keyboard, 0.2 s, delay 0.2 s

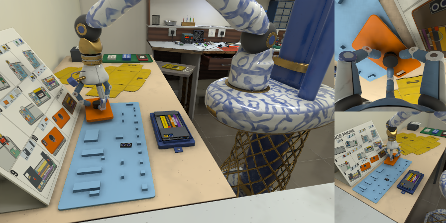R -226 332 642, 0 100 0, -59 0 80, 44, tips 0 -30 133, 26 15 132, -26 15 133. Base. Camera 360, 2 47 88, 100 -5 0

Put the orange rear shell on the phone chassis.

> x14 thumb 0 2 0 index -2 -1 0 middle 2 -2 0
